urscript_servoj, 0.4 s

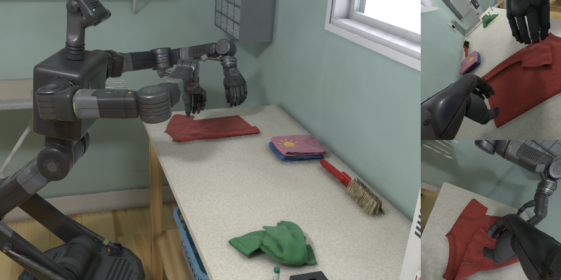R joints 102 10 -86 93 96 -58 -1, 420 141 950, 0 -1 -100, 10 99 -1, 28, tips 15 25 125, 21 68 125, 4 69 125, -13 69 122, -28 71 110. L joints 85 56 -62 77 105 -78 -44, 563 317 942, 1 0 -100, -46 89 -1, 30, tips 15 -25 124, 21 -69 125, 4 -69 125, -13 -70 122, -28 -72 109. Torso joints 214. Base. Camera 677 -1661 1638, -9 91 -40, 99 11 3
servoj([1.7856, 0.1796, -1.5033, 1.6300, 1.6778, -1.0085, -0.0125]) # right
rq_move(181) # right
set_thumb([0.015, 0.025, 0.125]) # right
set_index([0.021, 0.068, 0.125]) # right
set_middle([0.004, 0.069, 0.125]) # right
set_ring([-0.013, 0.069, 0.122]) # right
set_little([-0.028, 0.071, 0.110]) # right
servoj([1.4870, 0.9780, -1.0833, 1.3415, 1.8274, -1.3699, -0.7648]) # left
rq_move(176) # left
set_thumb([0.015, -0.025, 0.124]) # left
set_index([0.021, -0.069, 0.125]) # left
set_middle([0.004, -0.069, 0.125]) # left
set_ring([-0.013, -0.070, 0.122]) # left
set_little([-0.028, -0.072, 0.109]) # left
set_torso([0.214])
set_base([0.000, 0.000, 0.0000])

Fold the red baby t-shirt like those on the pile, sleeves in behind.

servoj([1.7924, -0.0131, -1.5433, 1.5474, 1.6038, -0.9517, 0.1090]) # right
rq_move(180) # right
set_thumb([0.015, 0.026, 0.125]) # right
set_index([0.021, 0.068, 0.126]) # right
set_little([-0.028, 0.072, 0.110]) # right
servoj([1.4559, 1.0032, -1.0707, 1.2986, 1.8469, -1.3712, -0.8417]) # left
rq_move(174) # left
set_thumb([0.015, -0.024, 0.124]) # left
set_index([0.021, -0.070, 0.125]) # left
set_middle([0.004, -0.070, 0.125]) # left
set_ring([-0.013, -0.071, 0.122]) # left
set_base([0.000, 0.000, 0.0001])
